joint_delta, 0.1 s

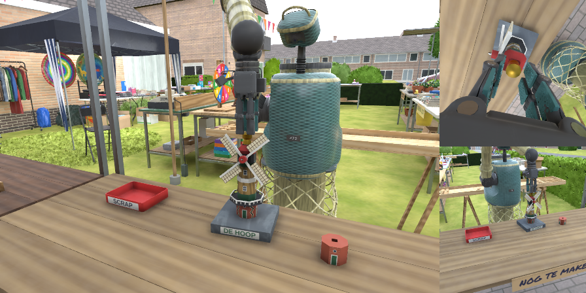R joints 154 3 22 95 -13 -62 110, 732 -55 297, 1 0 -100, -100 -7 -1, 35. Torso joints 461. Camera 1470 169 437, -89 -37 -25, -38 92 -2

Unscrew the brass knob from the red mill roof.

R518443441505586516699500
